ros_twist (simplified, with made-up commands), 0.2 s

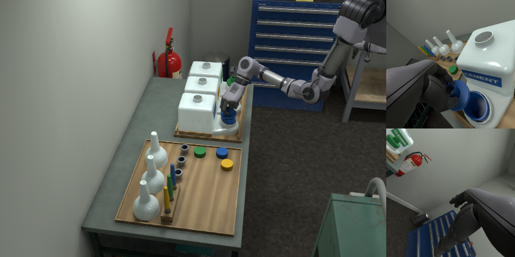R 309 -300 235, 56 -32 -77, 83 26 49, 96, tips 15 -12 123, 26 105 124, 5 106 125, -16 106 122, -40 102 103. L 416 457 156, 1 0 -100, 9 -100 0, 24, tips 14 -26 124, 22 -66 125, 5 -65 125, -12 -43 57, -28 -40 52. Base. Camera -584 1511 1234, 59 -50 -63, -65 -76 -1

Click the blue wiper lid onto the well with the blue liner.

right_twist: {linear: {x: 0.000, y: 0.000, z: 0.000}, angular: {x: 0.00, y: 0.00, z: 0.00}}
right_gripper: {position: 0.096}
right_thumb: {thumb_x: 0.000, thumb_y: 0.000, thumb_z: 0.000}
right_index: {index_x: 0.000, index_y: 0.000, index_z: 0.000}
right_middle: {middle_x: 0.000, middle_y: 0.000, middle_z: 0.000}
right_ring: {ring_x: 0.000, ring_y: 0.000, ring_z: 0.000}
right_little: {little_x: 0.000, little_y: 0.000, little_z: 0.000}
left_twist: {linear: {x: 0.078, y: -0.086, z: -0.059}, angular: {x: 0.01, y: -0.10, z: 0.02}}
left_gripper: {position: 0.009}
left_thumb: {thumb_x: 0.003, thumb_y: -0.020, thumb_z: -0.013}
left_index: {index_x: -0.003, index_y: 0.013, index_z: -0.005}
left_middle: {middle_x: 0.000, middle_y: 0.010, middle_z: -0.005}
left_ring: {ring_x: 0.000, ring_y: 0.000, ring_z: -0.005}
left_little: {little_x: 0.000, little_y: -0.002, little_z: -0.005}
cmd_vel: {linear: {x: 0.000, y: 0.000}, angular: {z: 0.00}}
